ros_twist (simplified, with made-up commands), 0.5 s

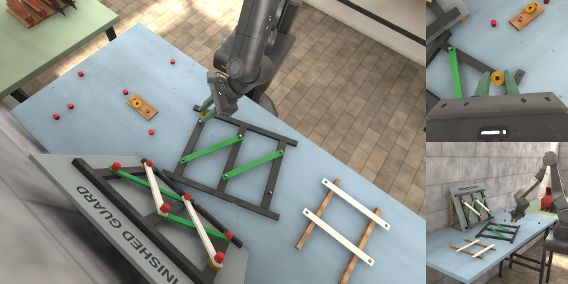R 460 12 915, 43 -43 -80, -71 -71 0, 28. Camera 794 208 1564, -37 -17 -91, -52 85 5

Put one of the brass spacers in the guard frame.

twist: {linear: {x: -0.009, y: 0.026, z: -0.009}, angular: {x: -0.02, y: 0.00, z: 0.03}}
gripper: {position: 0.016}
